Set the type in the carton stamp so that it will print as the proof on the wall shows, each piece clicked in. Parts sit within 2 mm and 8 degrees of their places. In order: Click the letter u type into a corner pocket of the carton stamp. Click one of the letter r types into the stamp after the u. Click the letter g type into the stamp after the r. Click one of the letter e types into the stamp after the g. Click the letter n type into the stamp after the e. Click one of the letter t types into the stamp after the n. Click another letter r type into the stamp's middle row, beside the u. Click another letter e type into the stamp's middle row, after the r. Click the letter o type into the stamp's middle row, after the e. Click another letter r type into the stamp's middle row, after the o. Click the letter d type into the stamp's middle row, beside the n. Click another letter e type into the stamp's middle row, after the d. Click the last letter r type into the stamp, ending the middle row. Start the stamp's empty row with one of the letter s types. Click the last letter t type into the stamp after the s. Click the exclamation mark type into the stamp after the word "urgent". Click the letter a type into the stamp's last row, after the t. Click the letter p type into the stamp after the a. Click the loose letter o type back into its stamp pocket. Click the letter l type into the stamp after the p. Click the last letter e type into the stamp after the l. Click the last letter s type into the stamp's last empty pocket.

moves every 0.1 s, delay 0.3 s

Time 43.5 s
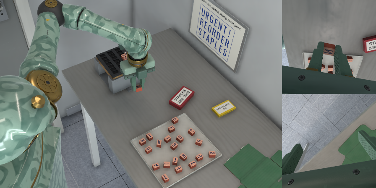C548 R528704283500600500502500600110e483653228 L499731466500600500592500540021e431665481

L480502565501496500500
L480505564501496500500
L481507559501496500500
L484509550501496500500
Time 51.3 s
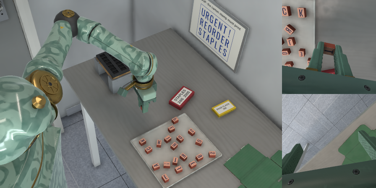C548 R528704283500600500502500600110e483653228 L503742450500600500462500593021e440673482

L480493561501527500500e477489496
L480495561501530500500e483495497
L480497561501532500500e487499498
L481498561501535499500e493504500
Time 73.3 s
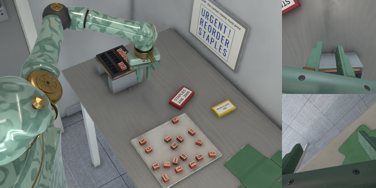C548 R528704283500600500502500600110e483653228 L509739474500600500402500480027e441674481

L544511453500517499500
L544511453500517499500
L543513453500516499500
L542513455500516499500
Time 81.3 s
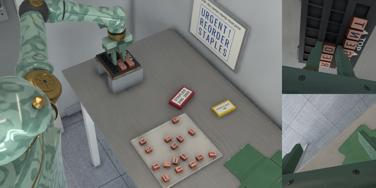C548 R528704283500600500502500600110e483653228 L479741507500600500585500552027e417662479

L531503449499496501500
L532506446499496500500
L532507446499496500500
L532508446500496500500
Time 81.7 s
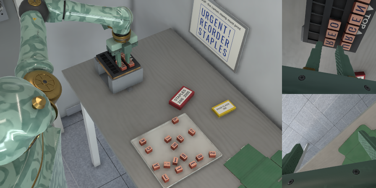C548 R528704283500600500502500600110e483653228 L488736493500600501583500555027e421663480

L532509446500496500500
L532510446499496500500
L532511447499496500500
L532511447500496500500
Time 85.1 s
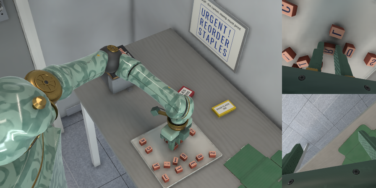C548 R528704283500600500502500600110e483653228 L532763421499600500570500571021e476699464

L480463533500503500500
L472468546500504500500
L467474555500504501500
L464480558500504501500
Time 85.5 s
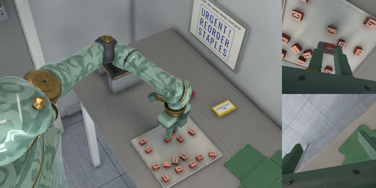C548 R528704283500600500502500600110e483653228 L529748426501600500572499570021e473692469

L464485558500504501500
L464489558500504500500
L464491559500504500500
L464493560500504500500
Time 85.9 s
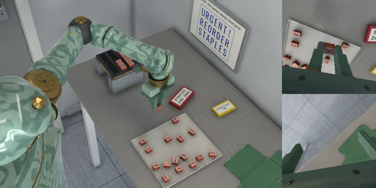C548 R528704283500600500502500600110e483653228 L515738449500600500576500565021e453680479

L464495559501504500500e459480497
L464497559501504500500e463485495
L464499559501503500500e471490495
L465501558501503500500
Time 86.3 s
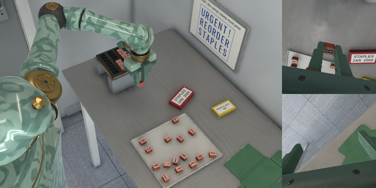C548 R528704283500600500502500600110e483653228 L500734474500600499579500561021e431668482

L468502553501504500500
L472504546501504500500
L480506534501503500500
L487507522501503500500
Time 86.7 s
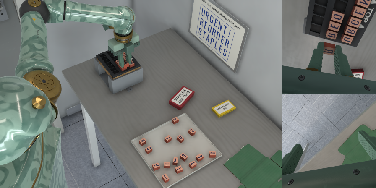C548 R528704283500600500502500600110e483653228 L483734501500600500583500556021e416663479

L494504511
hold
hold
hold
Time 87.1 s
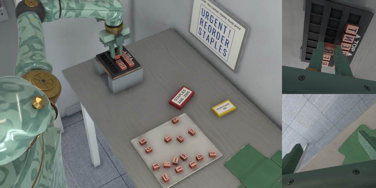C548 R528704283500600500502500600110e483653228 L476737511500600500585500553021e414663479

L500505499
L500511499500499500500
L500512500
L500511500
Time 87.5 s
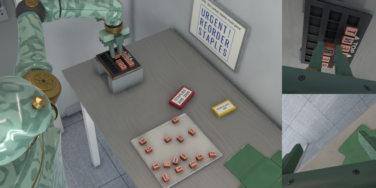C548 R528704283500600500502500600110e483653228 L476737511500600501585499553021e414663479

L500512500
L500513499
L500510500
L500509499
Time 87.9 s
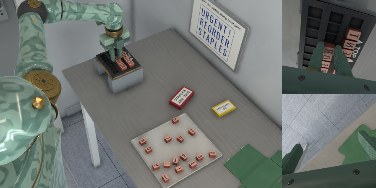C548 R528704283500600500502500600110e483653228 L476742511500600500585500553021e415664479

L500505499499500501500
L500502499
L500501499
hold
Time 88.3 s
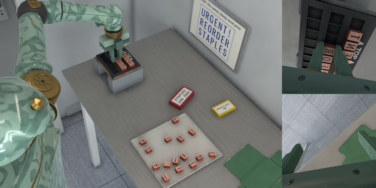C548 R528705283500600500502500600110e483653228 L476742512500600501585499553021e416664479

hold
L500500500500500500500
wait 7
L500500500500500500510
L500500500500500500506
L500497500
L500487500
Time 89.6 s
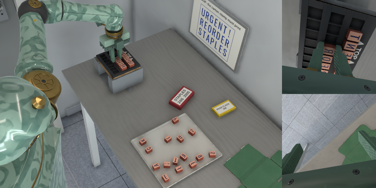C548 R528704283500600500502500600110e483653228 L476742512500600501585500553021e416664479

L502480496499499500500
L511484483499493500500
L522493469500486500500
L531499458500478500500
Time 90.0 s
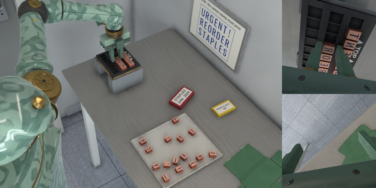C548 R528704284500600500502500600110e483653228 L476740512500600501585500553027e415663479

L536503451499473500500
L537506449499471500500
L537507449499470500500
L536508449499470500500
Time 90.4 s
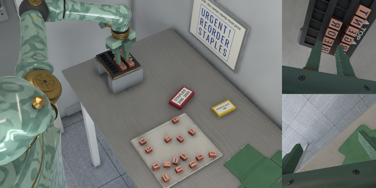C548 R528704283500600500502500600110e483653228 L485736500500600501573499569027e418662479

L537509449499471500500
L537510450499471500500
L537511450499470500500
L537511449500470500500
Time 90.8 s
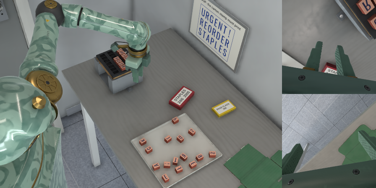C548 R528704283500600500502500600110e483653228 L503740476500600500532500595027e435670482

L537511449500470500500e548528487
L536512450500470500500
L536512452500471500500
L532513456499471500500
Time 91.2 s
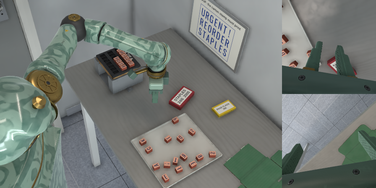C548 R528704283500600500502500600110e483653228 L517744457500600500495500600027e449681480

L527513463499472499500
L518513474500477499500
L510511484500484500500
L504506494500491500500
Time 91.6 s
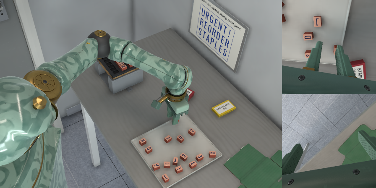C548 R528704283500600500502500600110e483653228 L534750435499600500449500586027e473692469

L501502499
hold
hold
hold
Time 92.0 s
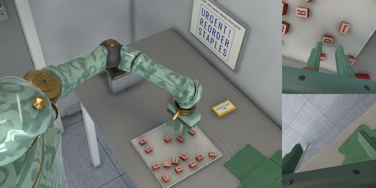C548 R528704283500600500502500600110e483653228 L538754429499600501433499575027e477694466

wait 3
L499510498
L499520497500501500500
L499520497
L499514499
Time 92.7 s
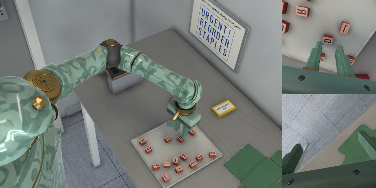C548 R528704283500600500502500600110e483653228 L538755429500600500433499574027e476694466

L499509500
L500506500
hold
hold
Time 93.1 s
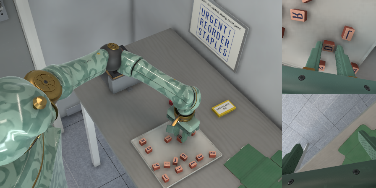C548 R528704283500600500502500600110e483653228 L538762428499600500434499575027e477697465

hold
L499499500500500499473
hold
hold
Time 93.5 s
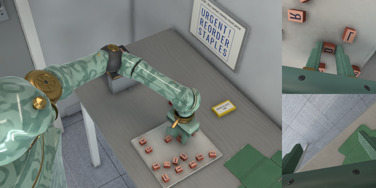C548 R528704283500600500502500600110e483653228 L538764428499600500434499575027e477698464

hold
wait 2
L499487500
L499473501
L495464506500503500500
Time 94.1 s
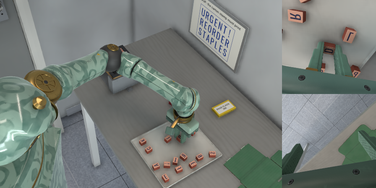C548 R528704283500600500502500600110e483653228 L538763428500600500434500575021e476698465

L489462513500507501500
L480463526500511501500
L473466538500513500500
L467472545500515500500
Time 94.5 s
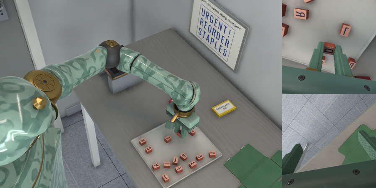C548 R528704283500600500502500600110e483653228 L537754429501600501435500576021e475693467

L464478548500517501500
L463483549500518501500
L463487550500520501500
L463489551500522500500
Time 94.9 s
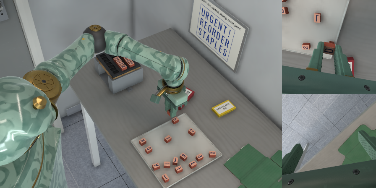C548 R528704283500600500502500600110e483653228 L527740443501600500450500586021e462684476

L463492551500523500500
L463494551501525500500
L463496551501528500500
L463497551501530500500
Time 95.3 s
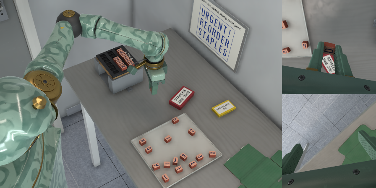C548 R528704283500600500502500600110e483653228 L511734464501600500477501597021e441674481

L464498551501532500500e471493496
L464500551501534500500
L464503550501536500500
L466505546501537500500
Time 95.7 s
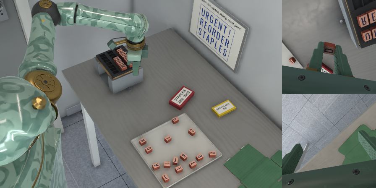C548 R528704283500600500502500600110e483653228 L495732486500600500516500599021e424665481

L472506539501536500500
L480508529501530500500
L487509518501521500500
L494505508501512500500
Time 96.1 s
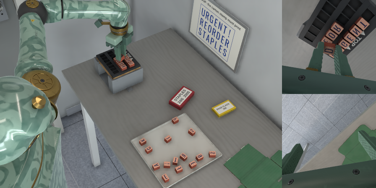C548 R528704283500600500502500600110e483653228 L480733507500600499563501578021e415664479

L498501502
hold
hold
hold
